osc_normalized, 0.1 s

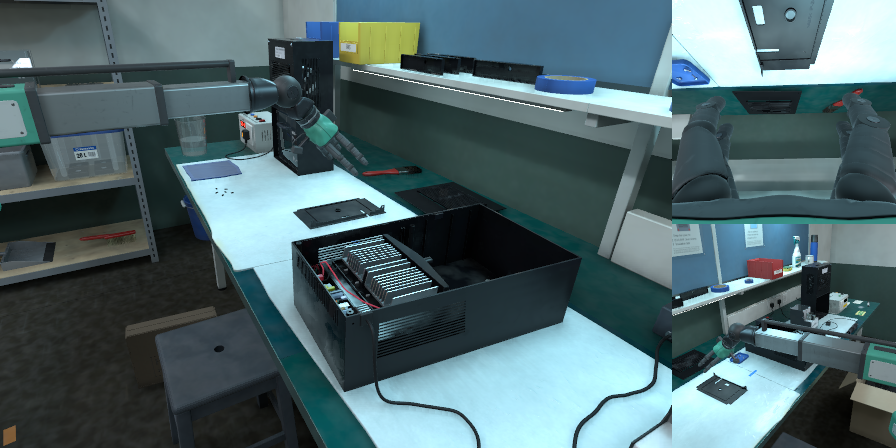R 692 752 929, 47 46 -75, -70 71 0, 126, tips 18 -74 147, 18 74 147, -18 74 147, -18 -74 147. Camera 1002 -312 1267, -27 86 -44, 95 30 1

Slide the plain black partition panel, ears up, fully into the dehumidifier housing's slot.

[0.000, 0.000, -0.063, 0.000, 0.000, 0.000, -1.00, 0.000, 0.000, 0.000, 0.000, 0.000, 0.000, 0.000, 0.000, 0.000, 0.000, 0.000, 0.000]
